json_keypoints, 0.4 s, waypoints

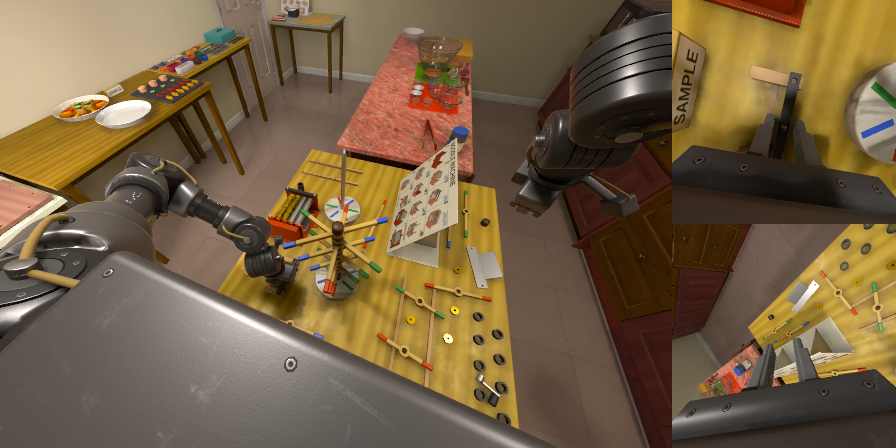R 547 -222 419, 41 -29 -86, -81 32 -49, 26. L 345 302 34, 26 1 -97, 6 -100 0, 28. Base. Head 22 54. Camera 118 28 760, 55 22 -81, 37 -93 0
{"right": {"points": [497.3, -187.2, 522.6, 565.6, -229.0, 430.4, 528.6, -214.4, 407.7]}, "left": {"points": [313.4, 300.8, 150.0, 346.0, 278.3, 34.3, 343.3, 326.0, 34.1]}, "base": [0.0, 0.0, 0.000], "head": [0.384, 0.942]}

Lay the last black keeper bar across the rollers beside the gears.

{"right": {"points": [497.3, -187.6, 522.6, 565.6, -229.4, 430.3, 528.5, -214.8, 407.7]}, "left": {"points": [312.7, 300.6, 149.8, 344.5, 291.8, 34.0, 343.3, 311.8, 33.9]}, "base": [0.1, 0.0, 0.000], "head": [0.383, 0.942]}
